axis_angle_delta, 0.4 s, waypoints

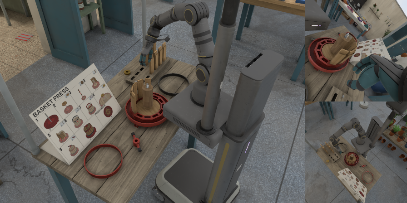R 432 32 208, 0 0 -100, -8 100 0, 28, tips 12 19 104, 17 60 105, 4 60 105. Base. Camera -434 886 1108, 49 -51 -70, -72 -69 0

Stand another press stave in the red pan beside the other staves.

position: 8.5 -7.9 -0.7; rotation: 0.00 -0.01 -1.00 42.9; index: 0.0 0.0 0.0; middle: 0.0 0.0 0.0
base: 0.0 0.0 0.0
